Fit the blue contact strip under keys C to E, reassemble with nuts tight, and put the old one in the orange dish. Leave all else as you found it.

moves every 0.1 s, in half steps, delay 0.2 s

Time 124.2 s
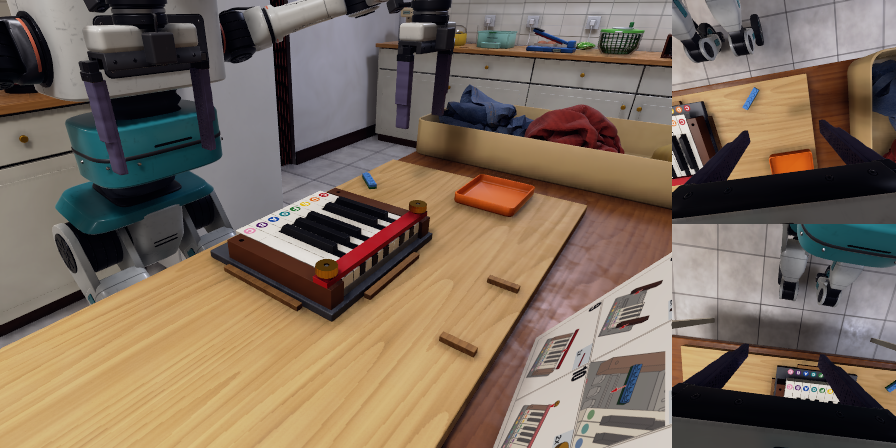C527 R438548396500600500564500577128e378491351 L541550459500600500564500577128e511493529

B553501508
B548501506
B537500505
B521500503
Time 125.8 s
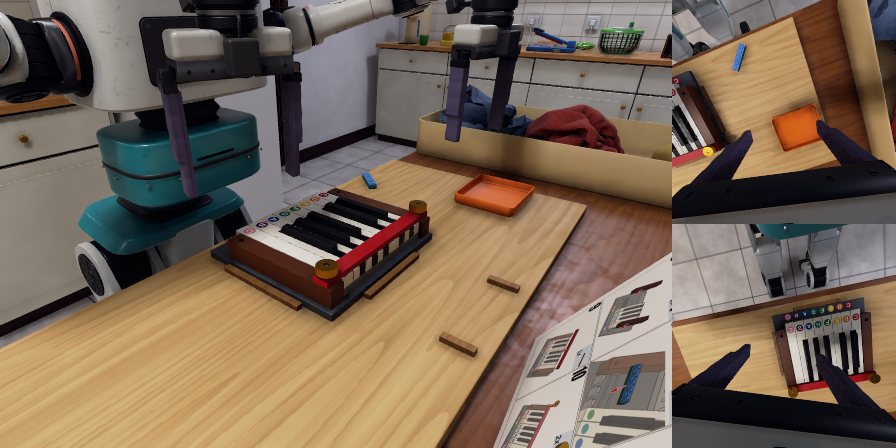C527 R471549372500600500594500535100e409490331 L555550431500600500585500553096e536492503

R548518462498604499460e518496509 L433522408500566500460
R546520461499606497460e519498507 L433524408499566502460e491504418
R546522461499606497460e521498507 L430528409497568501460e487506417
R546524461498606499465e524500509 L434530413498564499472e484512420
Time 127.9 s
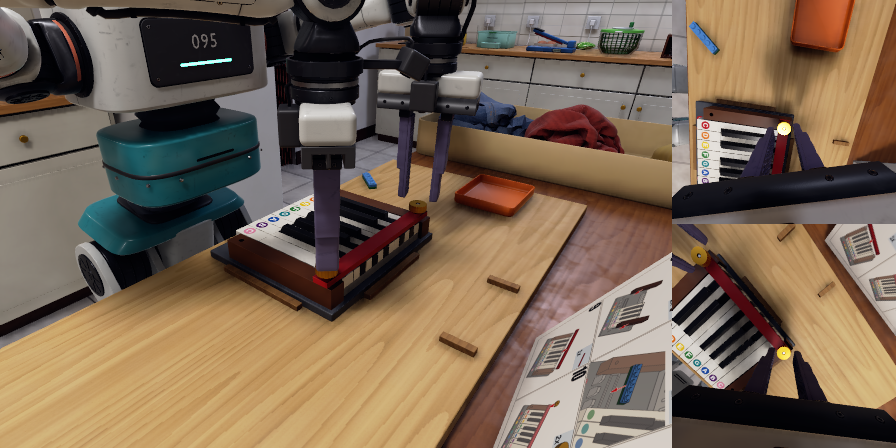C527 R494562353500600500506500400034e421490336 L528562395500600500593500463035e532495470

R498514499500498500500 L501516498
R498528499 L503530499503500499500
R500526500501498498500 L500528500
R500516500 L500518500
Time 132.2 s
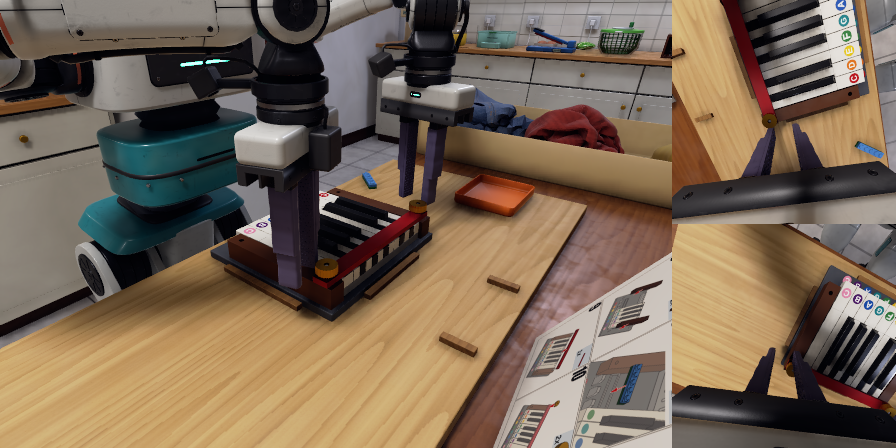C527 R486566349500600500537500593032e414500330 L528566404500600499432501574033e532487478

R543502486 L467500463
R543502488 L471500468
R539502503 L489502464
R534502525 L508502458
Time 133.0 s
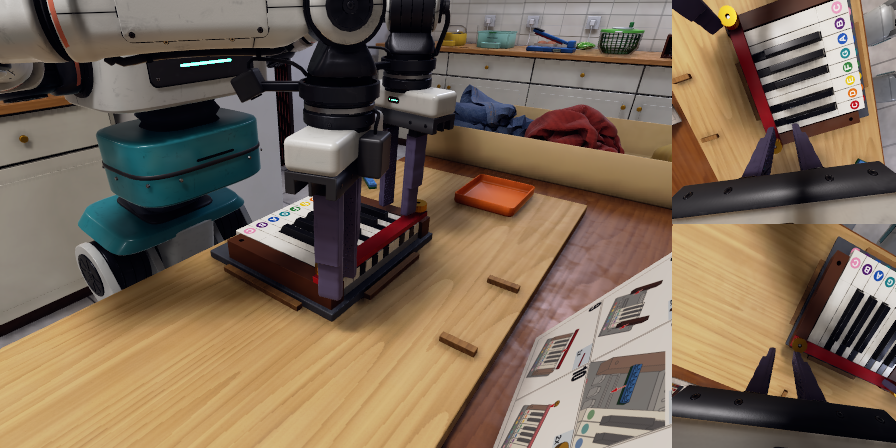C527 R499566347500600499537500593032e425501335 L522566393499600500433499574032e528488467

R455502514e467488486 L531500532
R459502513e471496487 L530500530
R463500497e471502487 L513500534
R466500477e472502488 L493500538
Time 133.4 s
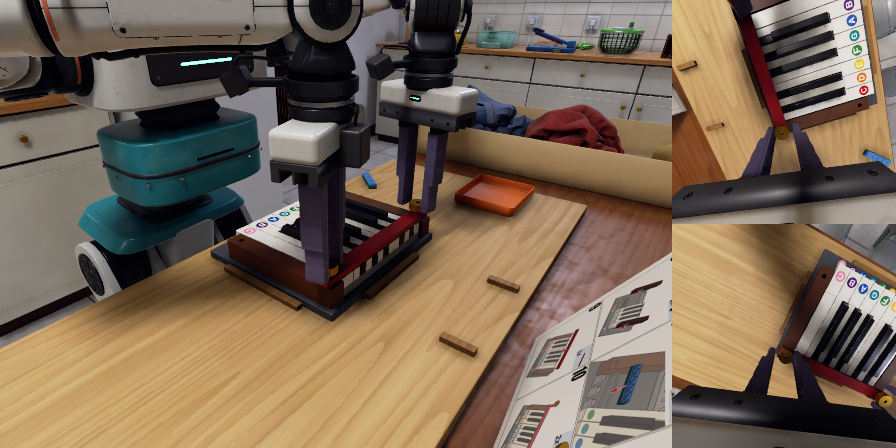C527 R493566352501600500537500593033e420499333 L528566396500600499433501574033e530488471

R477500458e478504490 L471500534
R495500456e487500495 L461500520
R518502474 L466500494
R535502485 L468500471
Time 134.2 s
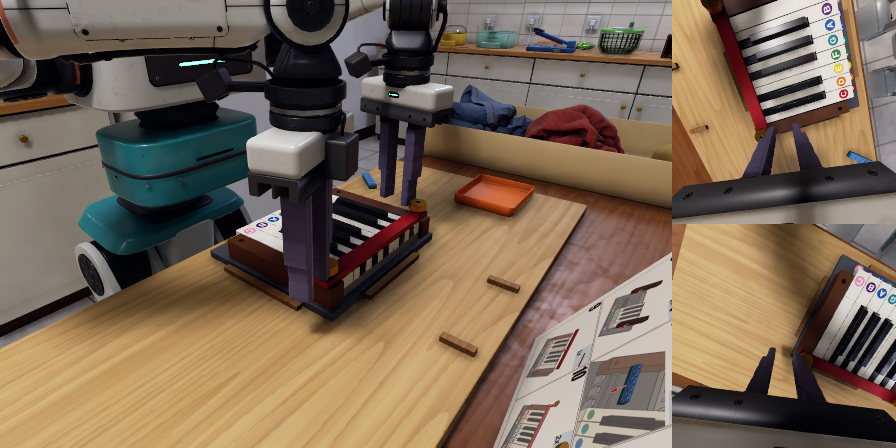C527 R492566343499600500537500593032e420500333 L520566400500600501432500574032e530486473

R521502542 L528502463e494510476
R504504548 L535500479
R481502540 L537500503
R463502525 L531500522
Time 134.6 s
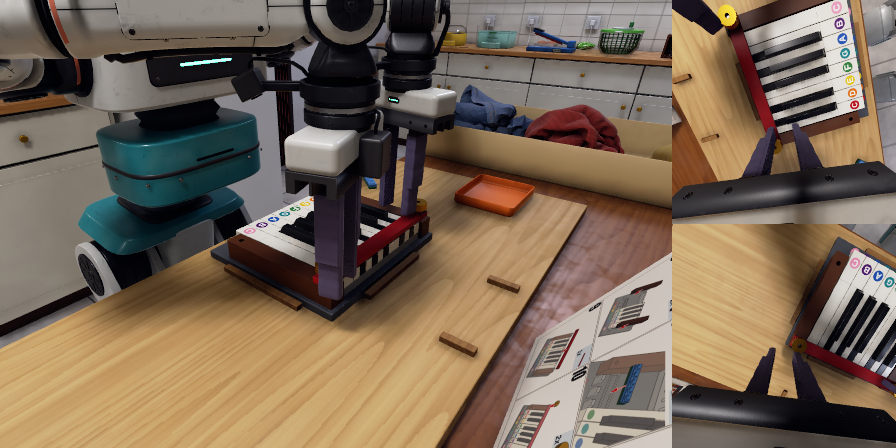C527 R499566347500600499537501593032e424500335 L522566393499600500432499574032e528488467

R472500507 L515500518
L504500508
hold
R494502498
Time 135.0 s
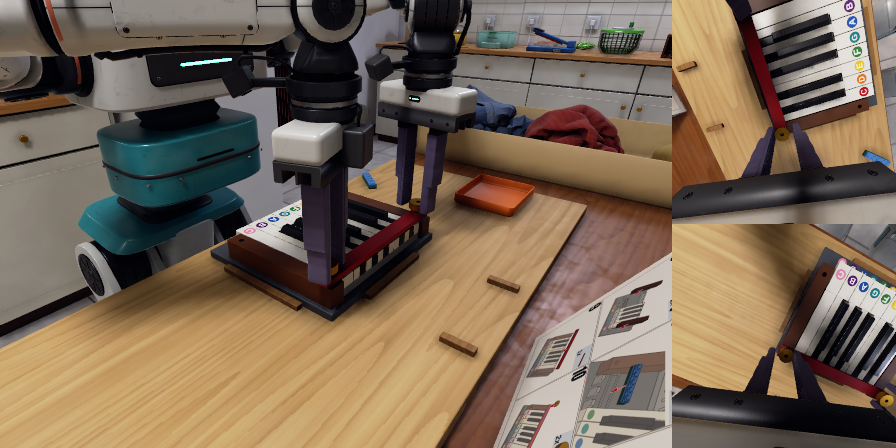C527 R494566352501600500537499593033e421500333 L527566395500600499432500574033e530488470

R492502499 L501500504
R479500505 L512500513
R467500509 L522500523
R463500495 L511500534
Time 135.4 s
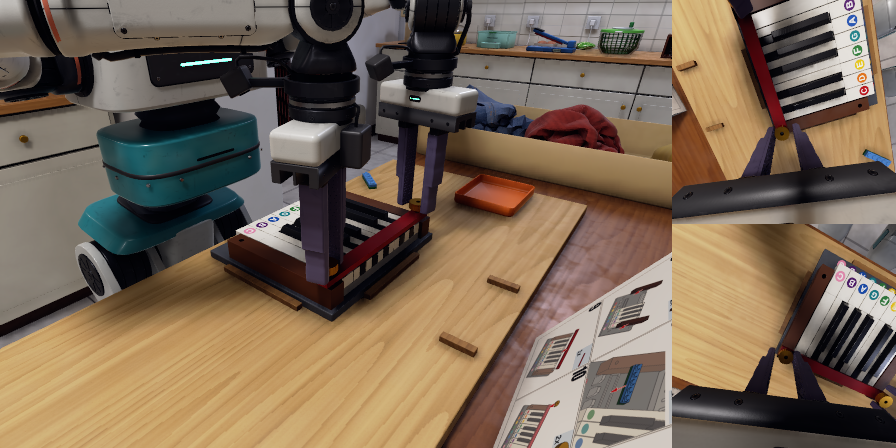C527 R493566352500600501537499593033e420500333 L528566396500600499433501574033e530488471

R468500478 L493500538
R480500461 L471500534
R496500456 L461500520
R516502472 L466500494e493488491
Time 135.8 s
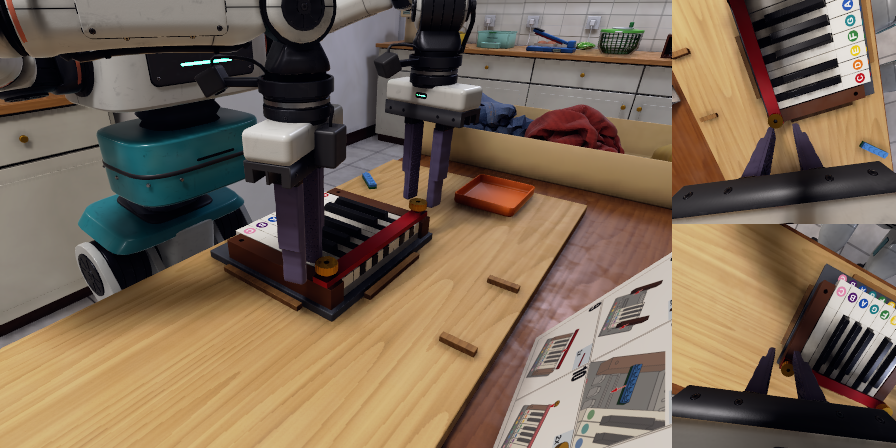C527 R487566350500600500537500593032e414500330 L529566403500600499432501574032e532487478

R536502483 L470500472
R543502488 L468500465
R543502488 L472500467
R539502503 L486500463
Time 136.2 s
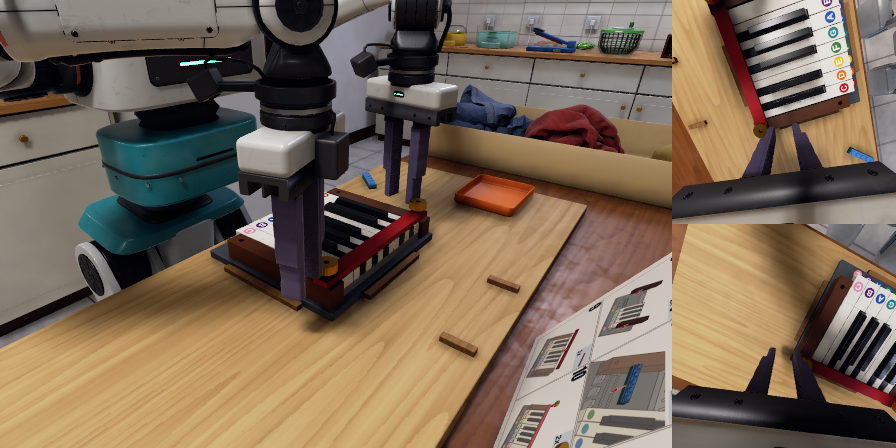C527 R489566344499600500537500593032e416501331 L522566403500600501432500574031e531486476

R534502525 L505502457
R519502541 L529502461
R503502546 L536500477
R481500536 L535498502
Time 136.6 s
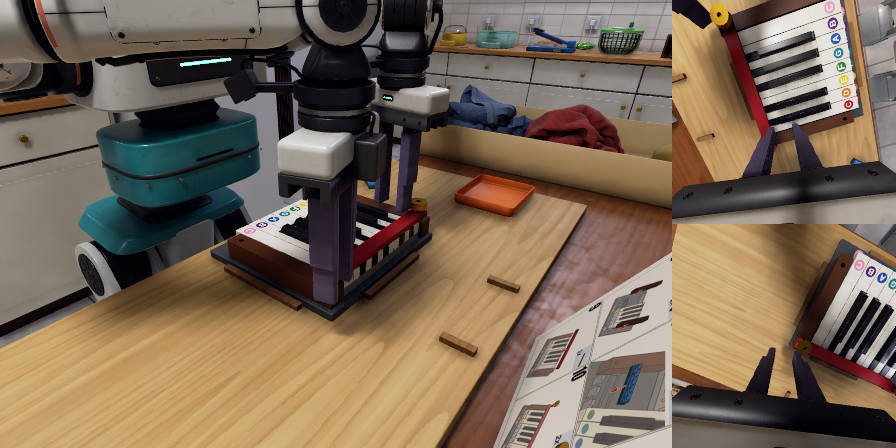C527 R497566344500600500537500593032e423501334 L519566395500600500432500574032e529487469

R465500520 L527500520
R479500512 L519500513
R495500509 L511500500
R502500507
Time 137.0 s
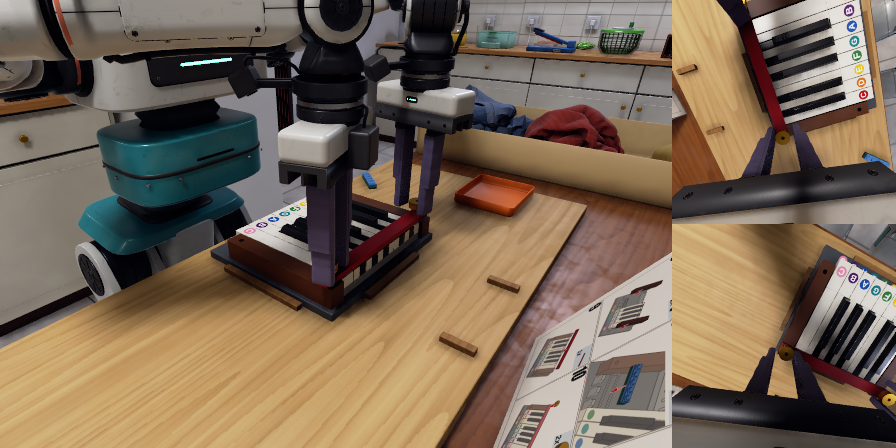C527 R494566352500600500537500593032e421501333 L527566395500600499432500574032e530489470

hold
L501500498
R500500500500500500484 L501500498500500500484
hold
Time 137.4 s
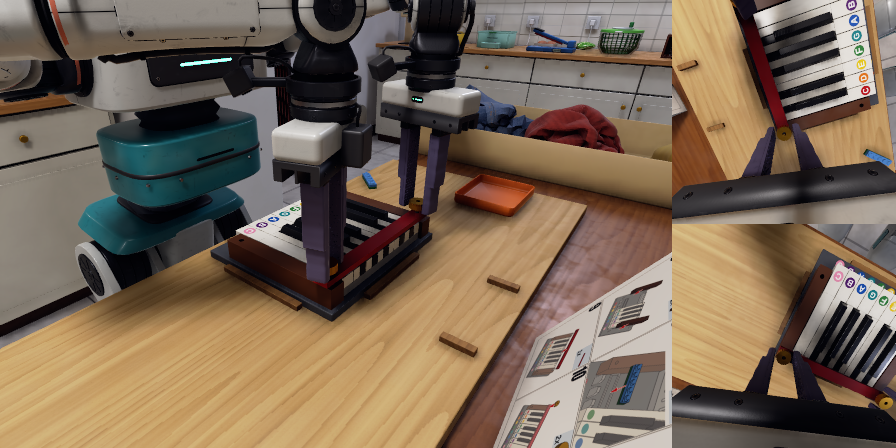C527 R494566353500600500537500593032e422500334 L528566395500600500432500574032e530489469

hold
hold
hold
hold
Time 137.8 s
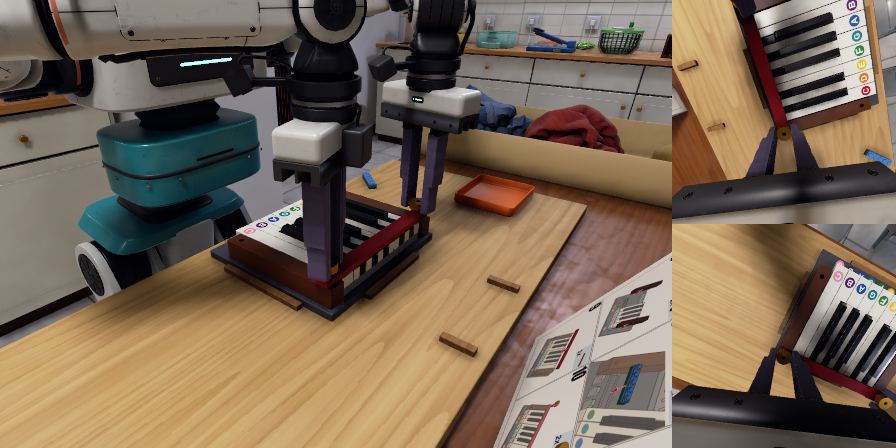C527 R494566353500600500537500593025e422500334 L528566394500600500432500574025e530489469

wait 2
R500498500500452500500e500496500 L500498500500452500500e494484500
R500496500500412500500 L500496500500412500500
R500496500500436500500 L500496500500436500500
R500498500500478500500
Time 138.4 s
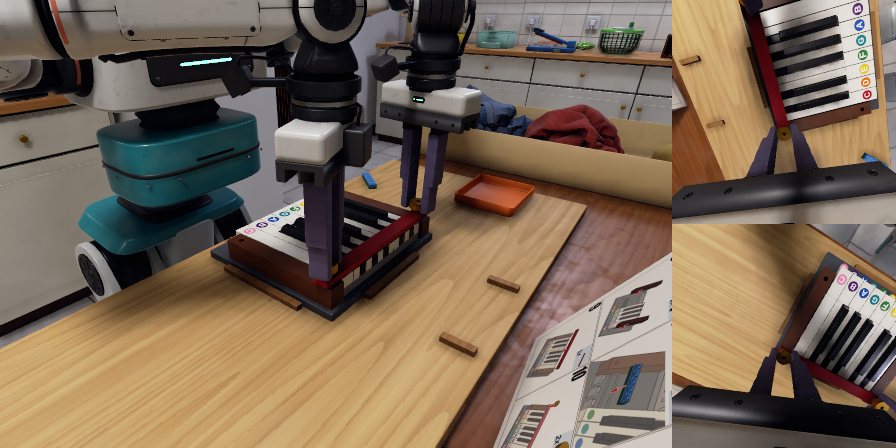C527 R494566353500600500513500599025e422500334 L528566394500600500416500555024e529487469

hold
L500498500500500500500
R500498500 L500496500
R500486500 L500484500
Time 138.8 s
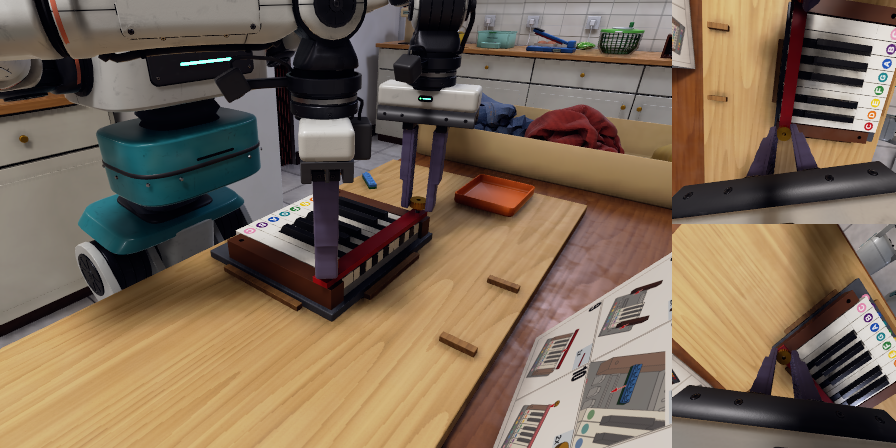C527 R494565353500600500494500600025e422501334 L528566394500600500408500539024e529486469

R499474497500504500500 L502474501500504500500
R493476489500518500500 L513476498500520500500
R487486476500538500500 L529486496500542500500
R481496459500562500500 L548500492500566500500e503518491
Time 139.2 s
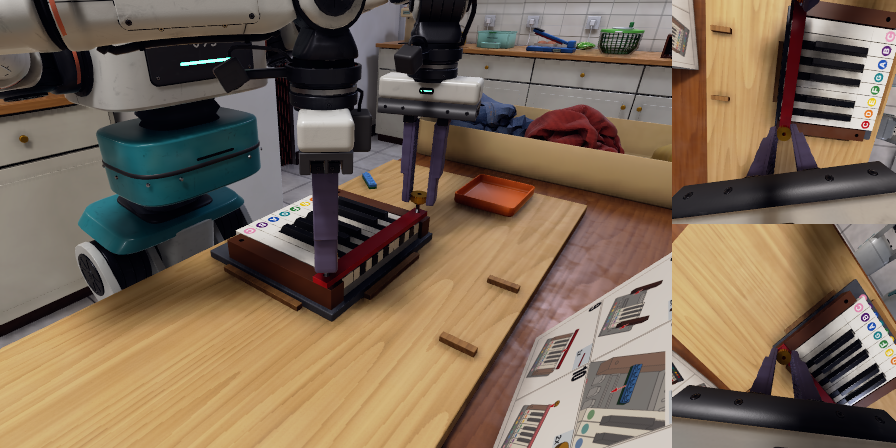C527 R494562352500600500497500600025e421499334 L529562394500600499409500541024e528485469

R476506447500580500500 L561514490500586500500e505528487
R474516442500588500500 L565530489501594498500e507542481
R474524442499588502500 L563542489499592497500e507546481
R473530444500588500500 L550542492498572499500e504536482
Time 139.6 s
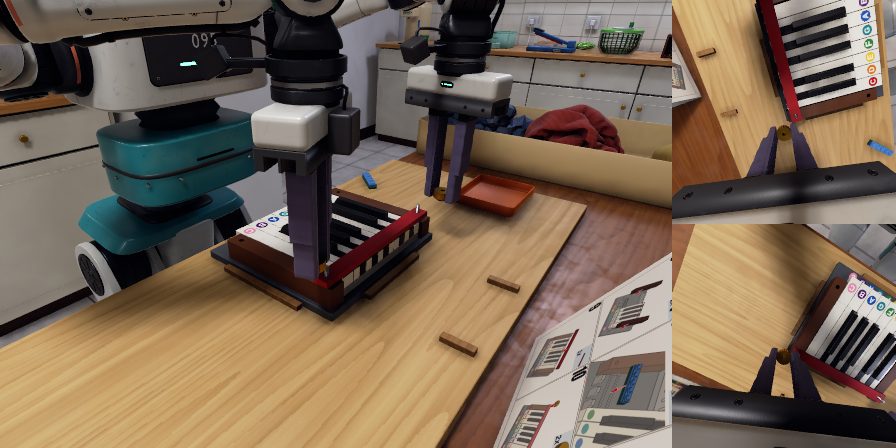C527 R489562343500600500547500588025e414499331 L540563393499600500444500583024e530492466

R475532446500584500500 L534538495500548500500
R479532458500566500500 L516542497501524498500
R489534473500542500500e487506495 L504546499
R495538485498520499500 L500538500
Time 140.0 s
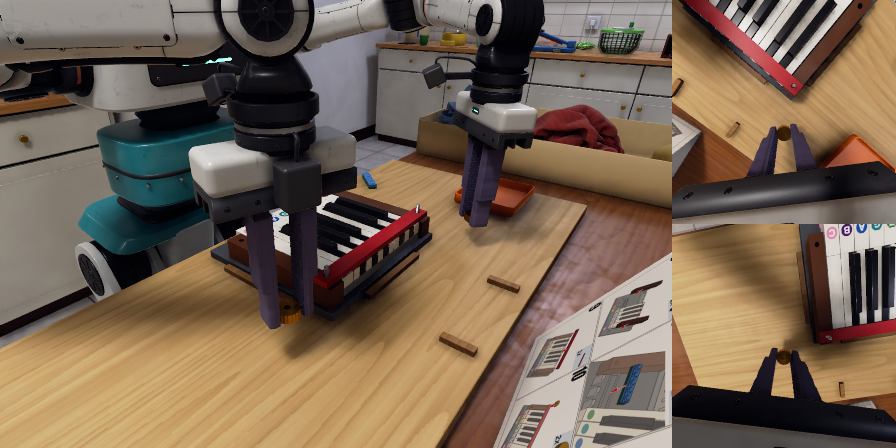C527 R484567332500600500588500548025e410501329 L549571391499600500486500599024e530498463

R499542496498506499500 L500524500498500499510
R500536500 L500512500
R499524502500500500510
R499512502
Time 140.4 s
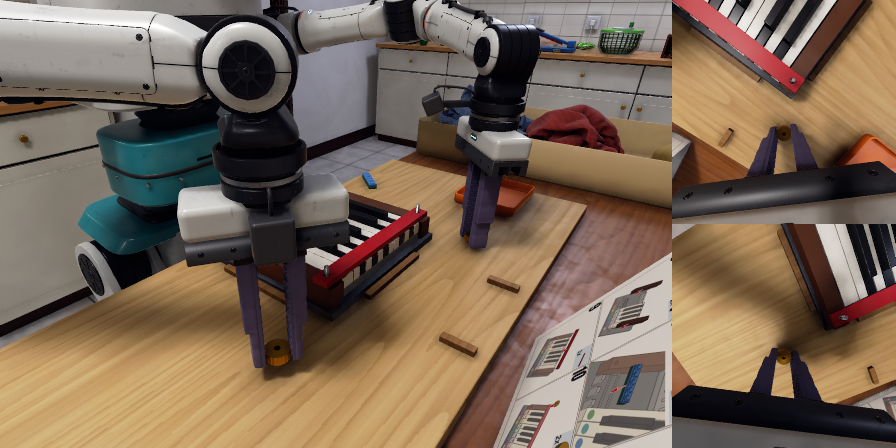C527 R483577328500600500596500529025e408504328 L549580391500600500489500599026e531502463

hold
hold
hold
hold
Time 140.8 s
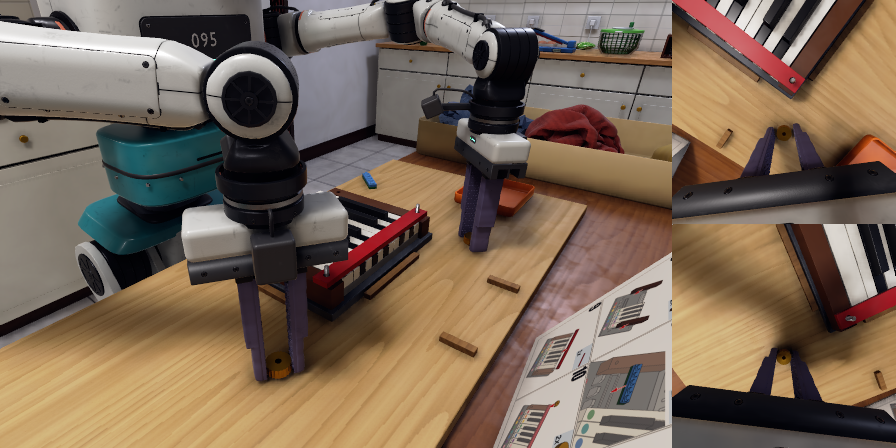C527 R483579328500600500596500529035e408505328 L550580391500600500489500599034e531502463

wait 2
R500486500 L500488500
R500474500 L500474500
R500464500 L500462500
R500462500502494501482 L496458499500504500497
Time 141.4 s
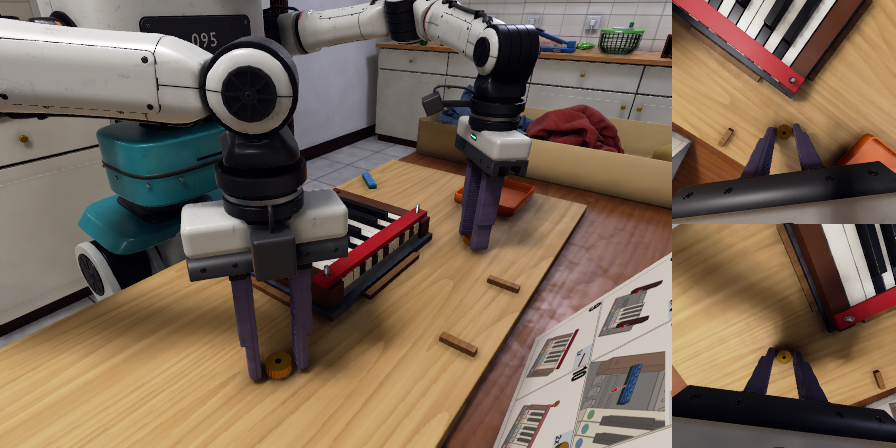C527 R483577328500600500596500529035e408504328 L550577391500600500489500599034e531501464

R500472500502464501500 L487464495500522500500
R502486501500432500500 L474472489502544501500e489482490
R501492498500422500500 L458476481502572501500e486484485
R501494498500432500500 L447474475500594500500e489492483
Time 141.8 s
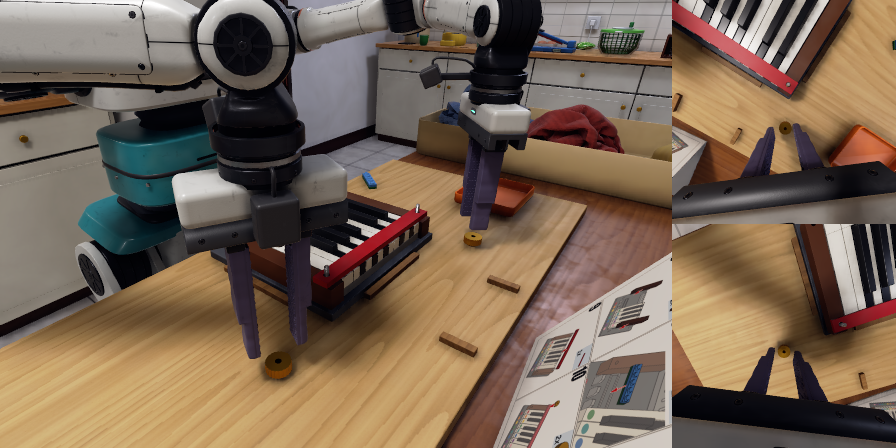C527 R483570328500600500584500554024e408502328 L547569390500600500507500600034e529497463

R500496500500460500500 L441476475500602500500e488492481
L441480475500602500500e487494478
L442484473500604500500e485498476
L442488473500604500500e484500473
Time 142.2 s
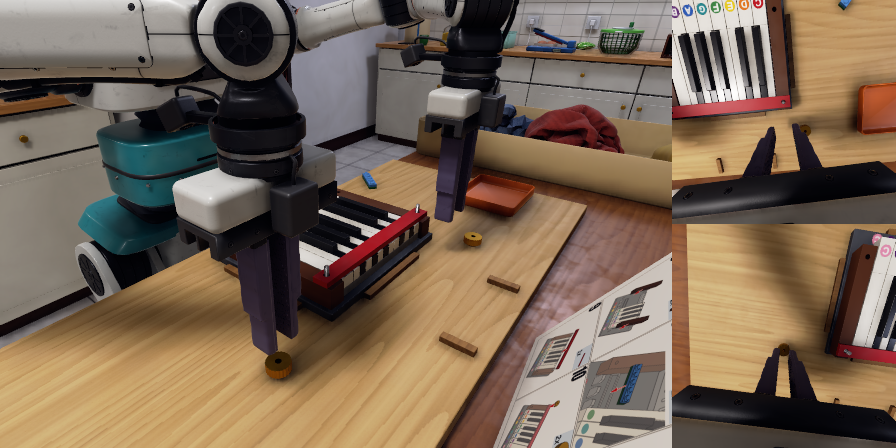C527 R483570328500600500562500578017e408503328 L534564384500600500573500568031e527495459

L442494473500602500500e483502471
L442498473500602500500e482504472
L442500473500604500500e481506470
L445502476500600500500e482508472
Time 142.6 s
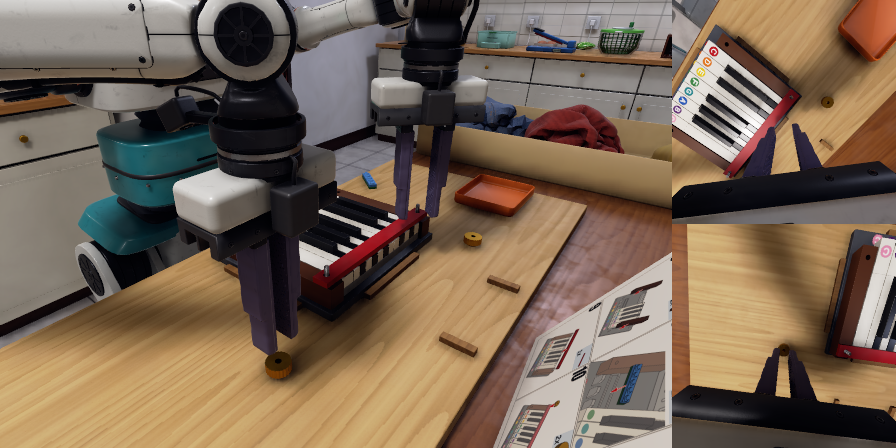C527 R483570328500600500563500578017e408503328 L521562378500600500600500496031e523495453

L458506481500576500500e485506478
L473510486500550500500
L487508493499524502500
hold
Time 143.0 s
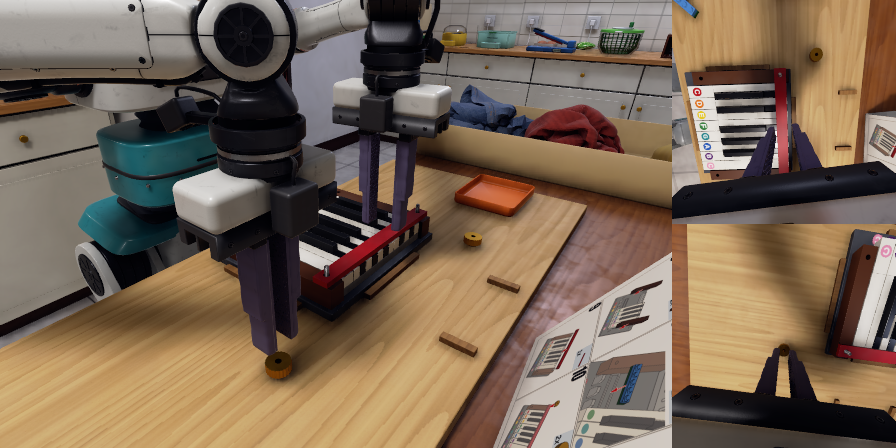C527 R483570328500600500563500578017e408503328 L512563374501600501580500440031e520497448

L500500500500500500500
hold
hold
hold
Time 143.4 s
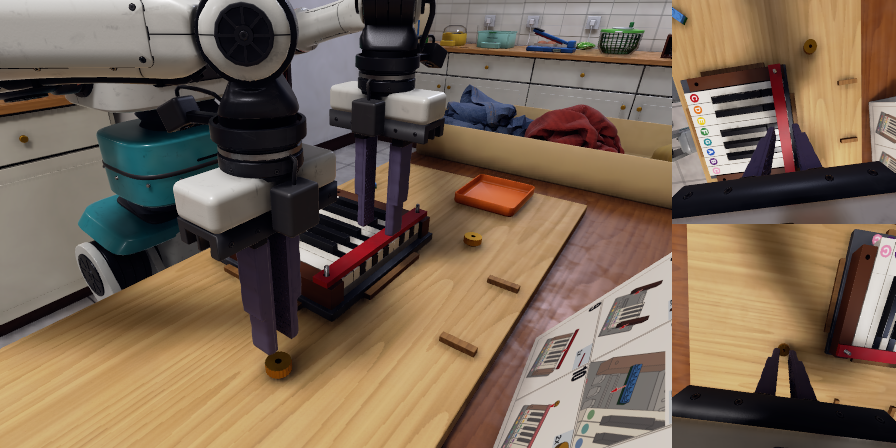C527 R483570328500600500563500578017e408503328 L511563373500600500578500438031e520497448

hold
L499516502
L499532502499500502500
L499532502
L500520500
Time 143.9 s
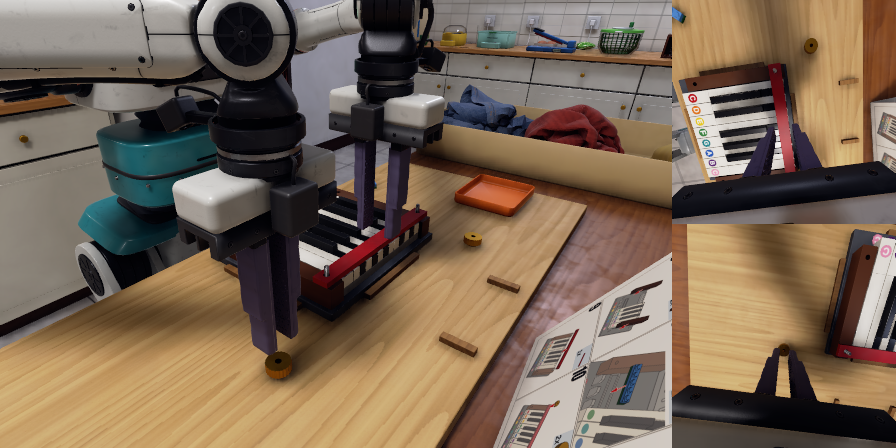C527 R483570328500600500563500578017e408503328 L511567374500600500579500438031e520499448

L500510500
hold
hold
L500500500500500500485
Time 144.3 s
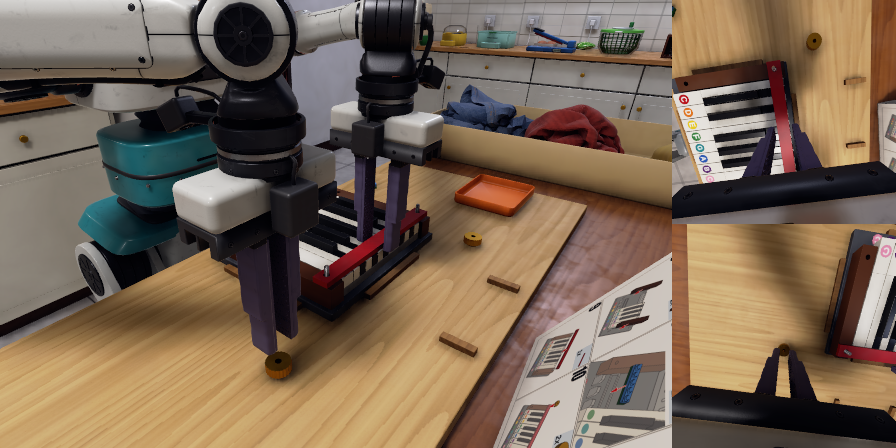C527 R483570328500600500563500578017e408503328 L511570374500600500579500438031e521501448

hold
hold
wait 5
L500488500
L500476500
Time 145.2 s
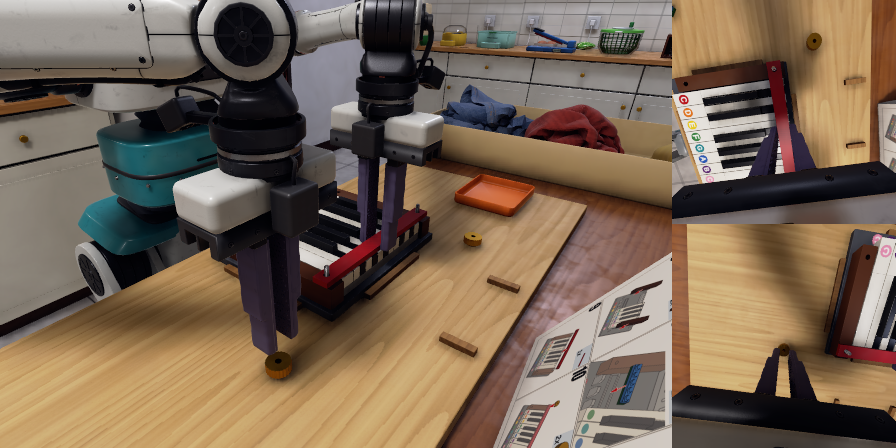C527 R483570328500600500563500578017e408503328 L511570374500600500579500438022e521501448

L500466500
R501498504 L501464503500498500500
R507486522 L516468514500484500500
R516470544 L538476531500464500500e520480533
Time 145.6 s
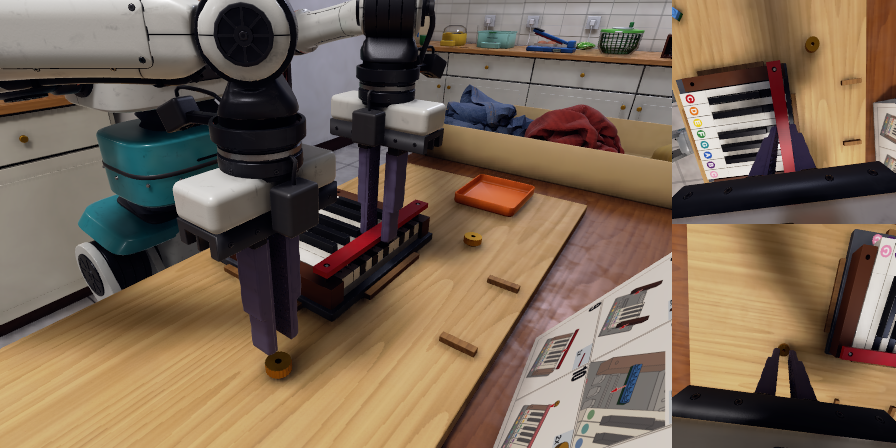C527 R483570328500600500563500578017e408503328 L511565374500600500579500438022e520499448

R525460573 L561484549500442500500e532480554
R533458592 L578490562500424500500e537486562
R535468599 L583494566500418500500e536492566
R534484601 L583498566502418501500e530496564
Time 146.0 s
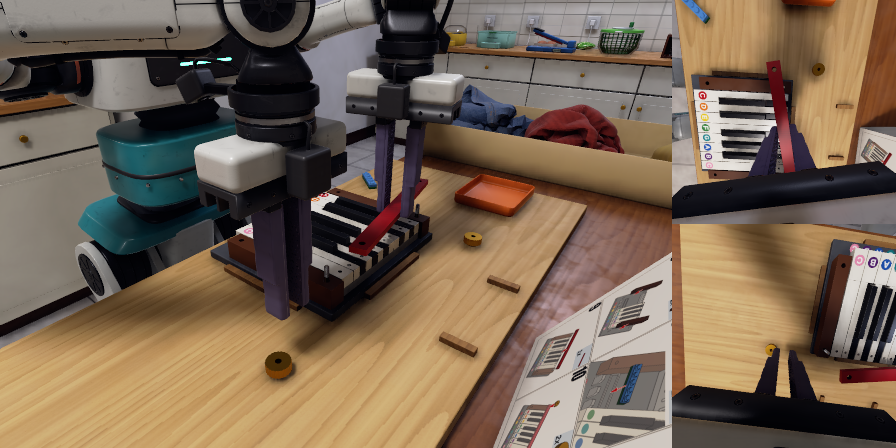C527 R487563340500600500563500578017e414498331 L521560382500600499595500468022e527494459

R534494601 L582512568502418501500e528502563
R535500599 L584528568502418501500e526508564
R534506601 L585538566500418500500
R534510601 L580542562501420498500
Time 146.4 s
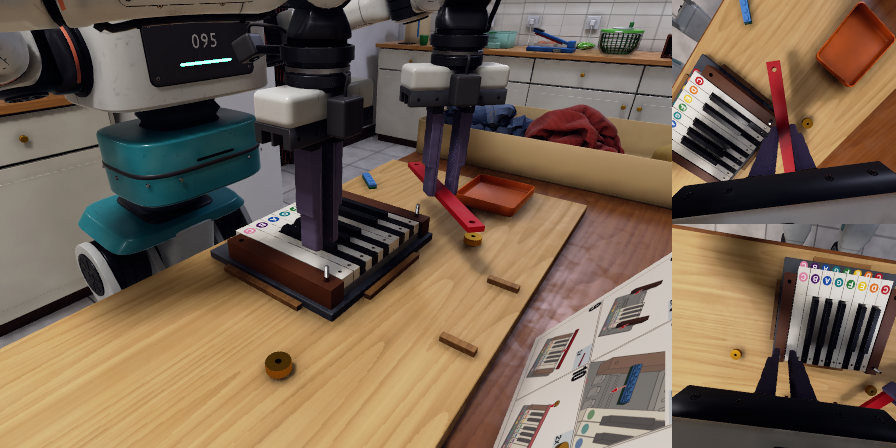C527 R495559363499600500563500578017e426495337 L540561397500600500595500531022e533495474

R534514601e560496547 L561542549501438498500
R534516595e557496550 L539540533500460500500
R524516568 L518544515500480500500
R513518541 L507544505
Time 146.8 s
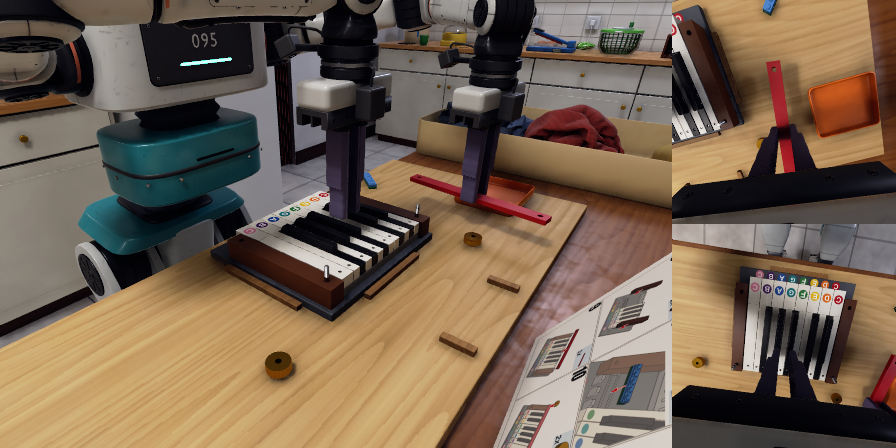C527 R501562382499600500563500578017e436494345 L554569408500600500569500573022e536498481

R507522517 L501536498
R502528505 L499522497500500500510
R500524500 L498512499
R499514497500500500491
